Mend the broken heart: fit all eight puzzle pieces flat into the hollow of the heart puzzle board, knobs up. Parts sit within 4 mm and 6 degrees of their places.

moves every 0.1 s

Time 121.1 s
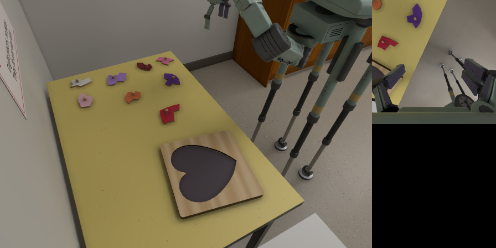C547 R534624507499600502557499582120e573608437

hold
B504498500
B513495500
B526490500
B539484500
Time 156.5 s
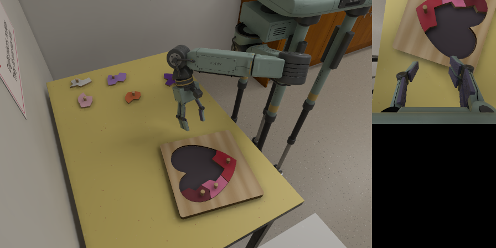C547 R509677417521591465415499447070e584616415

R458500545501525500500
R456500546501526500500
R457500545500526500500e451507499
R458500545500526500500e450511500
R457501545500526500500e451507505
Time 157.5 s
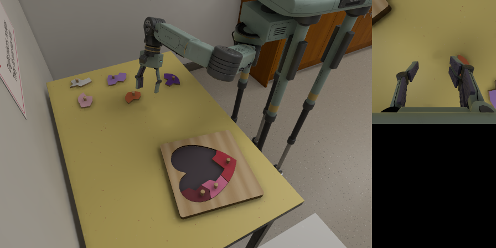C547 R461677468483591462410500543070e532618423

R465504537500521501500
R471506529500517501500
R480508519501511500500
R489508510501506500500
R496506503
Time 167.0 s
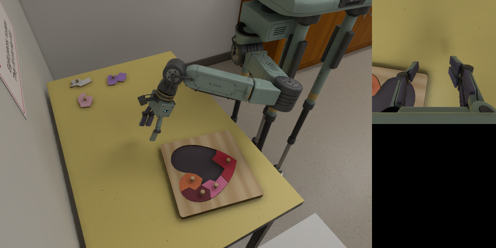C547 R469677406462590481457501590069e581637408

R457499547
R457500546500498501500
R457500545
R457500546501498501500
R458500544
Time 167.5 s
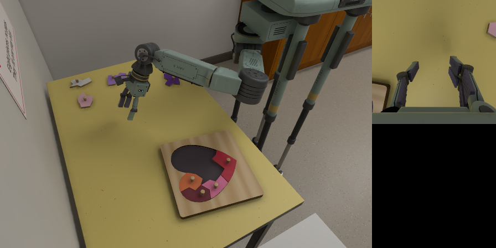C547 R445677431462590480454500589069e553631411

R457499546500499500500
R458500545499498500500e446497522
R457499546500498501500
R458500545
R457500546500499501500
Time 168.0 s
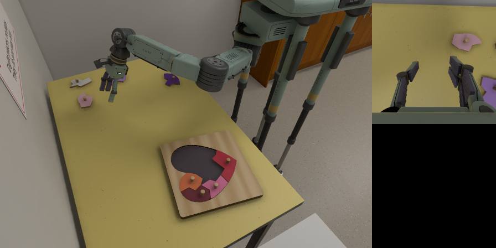C547 R421677456462590479451500587069e522629424

R457500546499498501500
R458500544500498501500
R457500545500499501500
R457500545500499501500
R457500545500498502500
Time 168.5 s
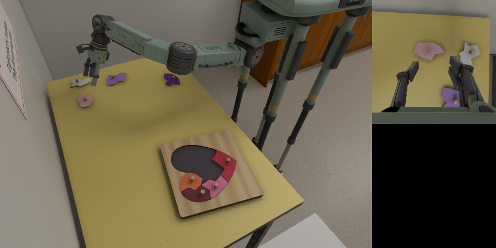C547 R397677482463590477448500586069e497629449

R458500544
R462503539499499501500
R468505533499499501500
R477507523500499501500
R485508514
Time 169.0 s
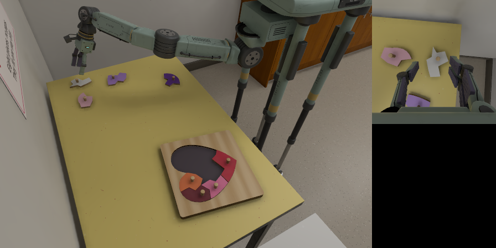C547 R379678502463590476446500584069e484634481

R492508505
R497506501
hold
R500501498
hold
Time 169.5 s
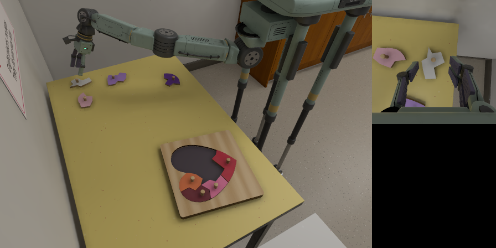C547 R377681504463590476446500584069e483636484

hold
hold
hold
R500501500
hold
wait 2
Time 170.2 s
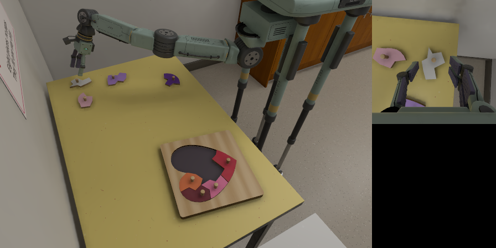C547 R377681503463590476446500584069e483636483

R497507498500500500460
R493514495500500500460
R491519494500500500460
R491520494500500500462
R494517496
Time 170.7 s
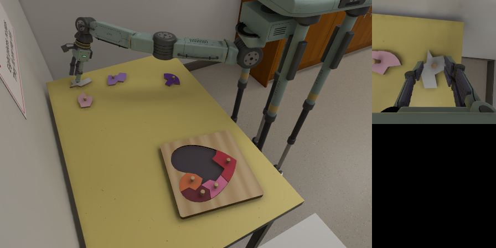C547 R373690501463590476446500584044e482640487

R497511498
R499505499
hold
hold
R500500500500500501474
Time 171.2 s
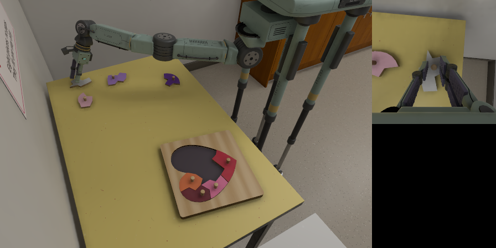C547 R373692501463590476446500584026e481642487

hold
hold
hold
hold
hold
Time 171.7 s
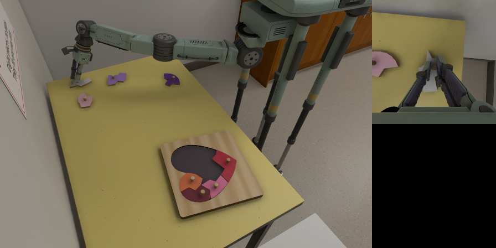C547 R373692500462589476446500584013e481642486

hold
hold
R500498500
R500487500500501499500
R501476499
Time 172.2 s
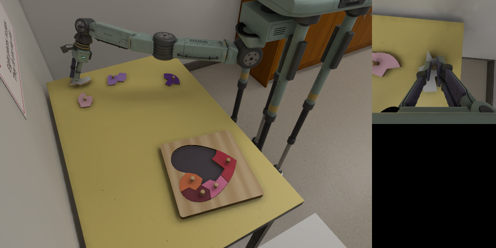C547 R373688500462590476447500585013e481641487

R506474496
R511475490500499500500
R520480481500498500500
R530485473
R538492466500499499500
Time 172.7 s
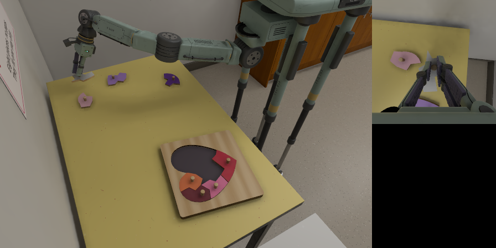C547 R384677491462589475445500584013e486632470

R544498462501498499500
R546501460501498499500
R546501459e536495446
R545500460500499499500e537498452
R545501460500498499500
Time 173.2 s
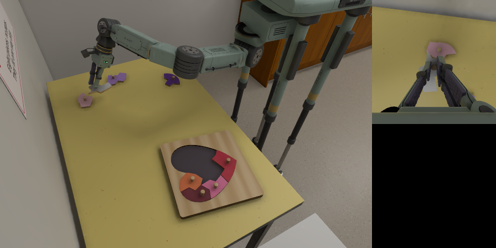C547 R409677469462589474443500582013e505628439

R546501459
R546500460500498499500
R546500459500498499500
R545500459501498499500
R546500459
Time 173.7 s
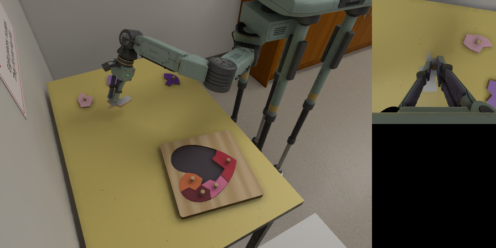C547 R434677447463589474440499580013e531627419

R546501460500498499500
R546501459
R545500459500498499500
R546500459
R545500461500499499500
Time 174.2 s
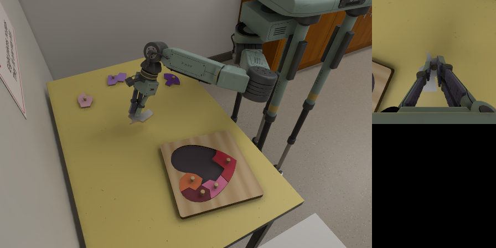C547 R459677425465589472438500579013e561629410

R546500459500498499500
R545500459
R545501460
R544501461500498500500
R545500460
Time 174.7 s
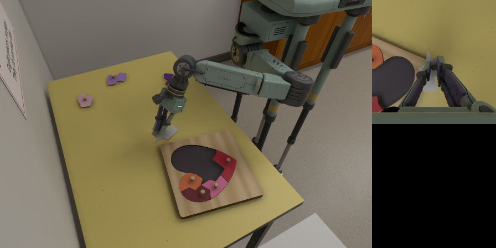C547 R484677403465589472436500577013e592634411

R544500461e544515511
R546500459500498499500
R545500460
R544500461500498500500
R544501461
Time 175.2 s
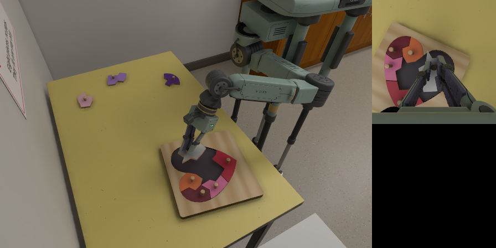C547 R510677381466589471434499575013e615641419

R539504466500499499500
R534509470499498499500
R524513478
R514515487
R507514495
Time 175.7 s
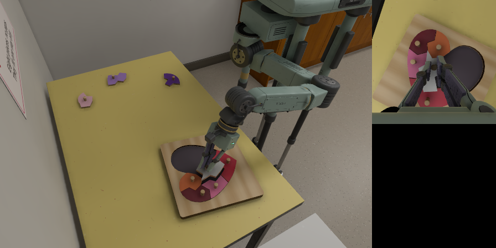C547 R524683369467590470433500574013e624646424

R502511499
R500506500
hold
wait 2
R499500501
R499501501
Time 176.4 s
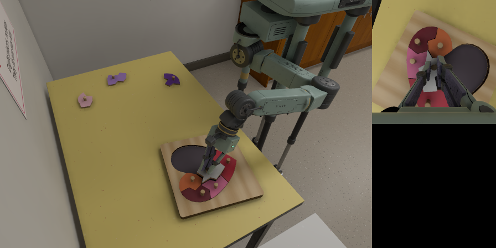C547 R524685369467590470433500574013e624648424

R499502501500501500500
R500503500
R500503500
R500504500
R500504500
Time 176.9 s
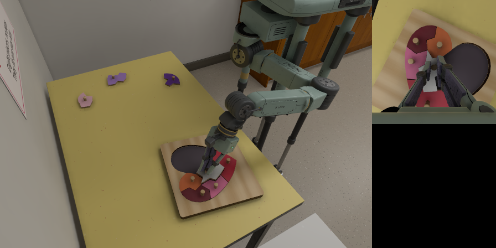C547 R523687369467590470433500575013e624649424

R500504500
R500503499
R500502499
R500501500
R500501500
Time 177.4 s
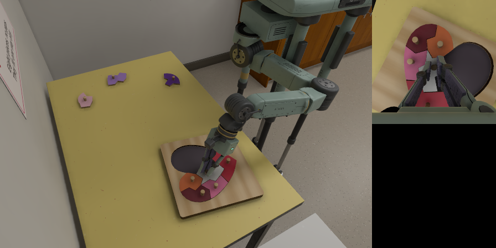C547 R523689369467590470433500575013e625650424

hold
R500501500
hold
hold
R500500500500500500511
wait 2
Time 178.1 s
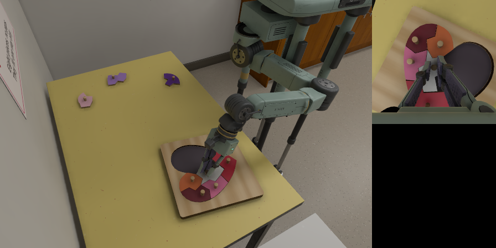C547 R523689369467589470433500574017e625650424

hold
R500498500
R500490500
R499481501
R496479505500503500500
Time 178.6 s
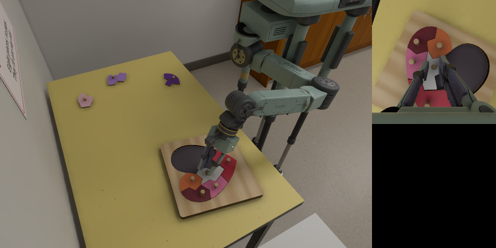C547 R523684369467589470433500574024e624648424

R491481511500506500540
R482484521500510500540
R474488532500515500540
R467494540500520500540
R463499545500522499535
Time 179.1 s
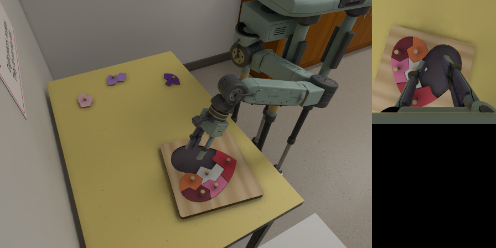C547 R512677383461589479453501588043e620645421

R462500546500523499500
R462500547501523500500
R462500548501524500500
R462500546501523500500
R462500547501523500500
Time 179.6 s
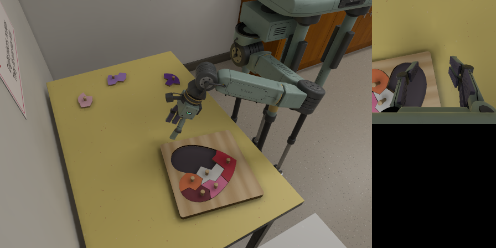C547 R491677409457590497495501600070e604645413

R462500547500523500500
R462500547500523500500
R463501546500523500500
R463501546500523500500
R464500546501523500500
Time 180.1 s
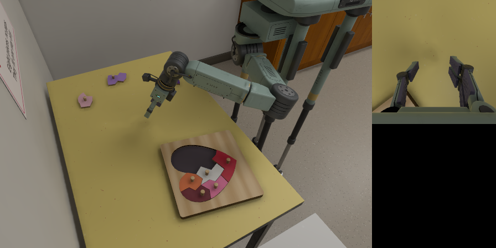C547 R469677435461591516539501592070e579644407

R463499546500523500500
R464500546500522500500
R463500547500523501500e443504507
R463500546500522501500e441505512
R464500545500522500500
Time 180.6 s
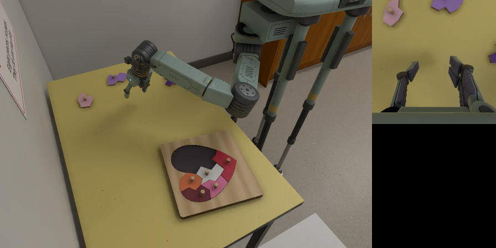C547 R449677461472591531575500566070e547645410

R463500547500523500500
R462500547500523500500
R463500546500523501500
R463500546500523501500
R463500546500522501500
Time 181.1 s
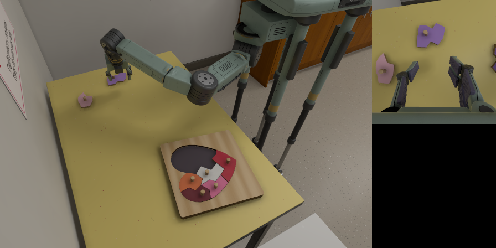C547 R428677487489591541596499527070e514645426

R467502541499520501500
R472505535499517501500
R480507524500512501500
R488508513500506501500
R495508505500502500500
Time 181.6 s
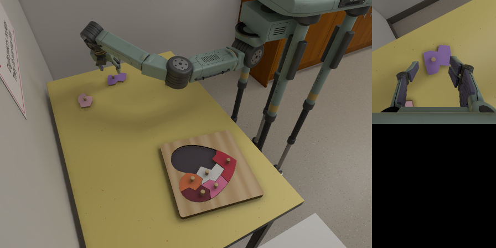C547 R415680503501591542600500499070e496644446

R498506501
hold
hold
hold
hold
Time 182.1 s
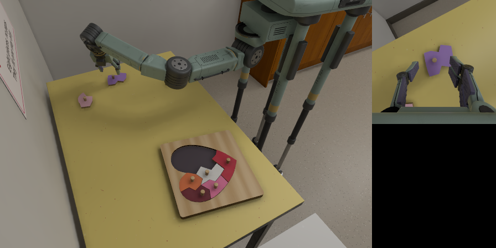C547 R414681504501591542600500498070e496645446

R501507504500500500460
R501514509500500500460
R501519511500500500460
R502520510500500501463
R502517506
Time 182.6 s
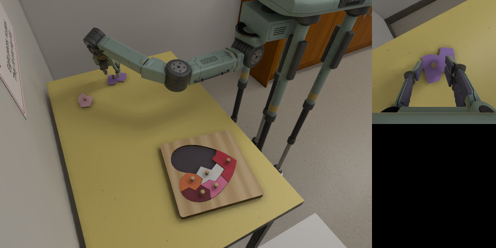C547 R415689508501591542600500498046e496649446

R500511503500500500500
R500506501
hold
hold
hold
R500500500500500500474
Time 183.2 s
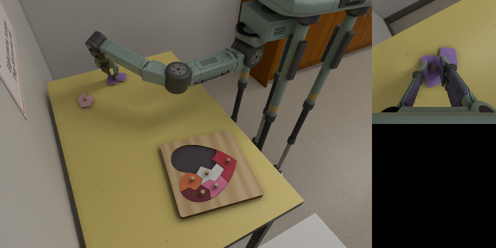C547 R415692509501591542600500498026e496651446

hold
hold
hold
hold
hold
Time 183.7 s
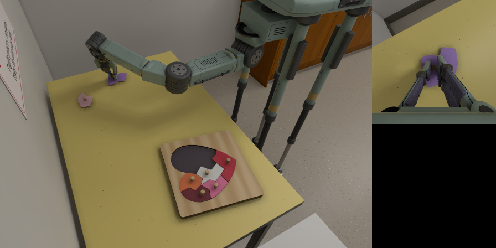C547 R415692509501591542600500498013e496651446

hold
hold
R500498500500499500500
R504489496500496500500
R509480490500490500500
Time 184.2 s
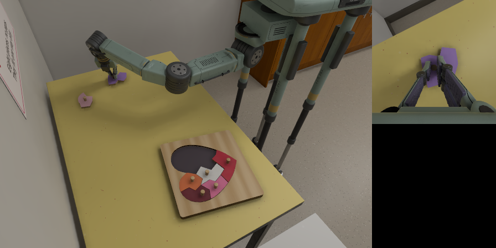C547 R416690508499591541600500501012e497650445

R517476480500480500500
R524478472500472500500
R531482464500465500500
R535487461501461499500
R536493459501459499500
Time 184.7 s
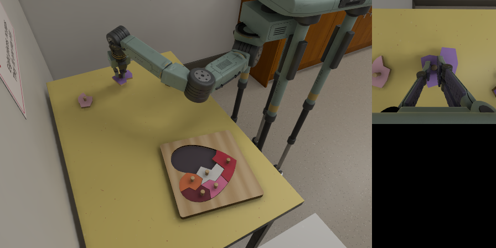C547 R430680492477591534584501554012e519642424

R536498458500458499500
R537500458500457499500
R537500459501458499500e549482484
R537500458501458499500e548482488
R537500458500458499500e543480493
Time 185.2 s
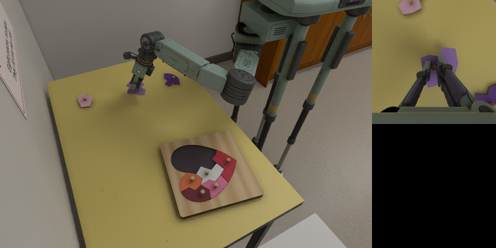C547 R450679469459591508519500598012e549632411

R536500459500458499500
R537500459500457499500
R537500458500458499500
R538500457500457499500
R537499459500458499500e521497500
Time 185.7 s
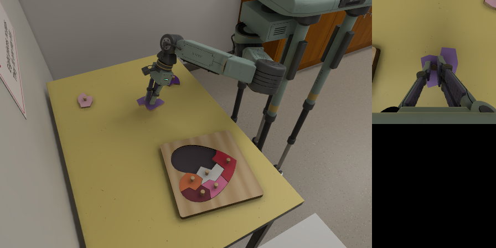C547 R471679446466591477442499582012e568621412

R537500459500458499500e517504499
R538500458500457499500e518498501
R539499458499457499500
R539499459499457499500
R539500459500457499500
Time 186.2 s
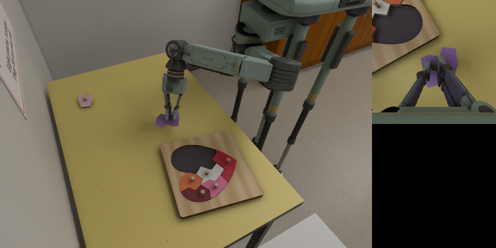C547 R493679423494591459401500514012e580620413

R538500460500458500500
R539500459500457500500
R538503461500458499500
R536506462500459499500
R534510464500462500500e510499503
